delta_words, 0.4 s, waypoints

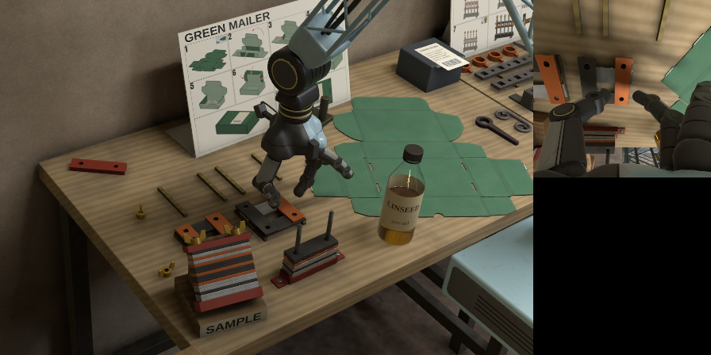R 120 974 1261, 3 100 2, 79 -3 61, 36, tips 0 -31 175, 30 121 160, 0 29 178, -30 124 157. Base. Camera 1030, 5 60 80, 100 -8 0

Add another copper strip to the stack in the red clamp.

R down 27 away 1 close 6t500504500i500504497m500496500r500499501 B500500500
